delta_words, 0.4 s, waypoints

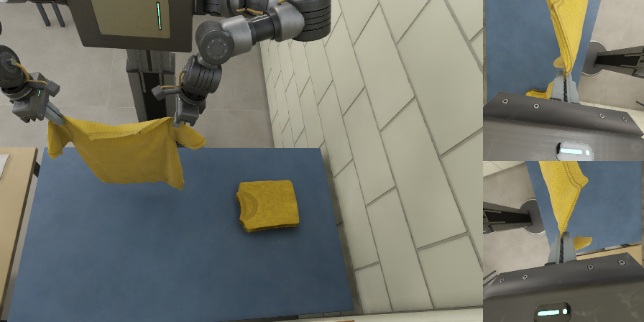R -370 785 490, 31 95 2, 7 0 -100, 3. L -64 785 512, -30 95 -2, -7 0 100, 3. Base. Camera 2075, 13 88 45, 99 -15 0

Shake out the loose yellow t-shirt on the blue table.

R left 4 away 44 tipaway 12 tipleft 1 open 3 L left 3 away 43 tipaway 12 tipleft 1 open 2 B500500500
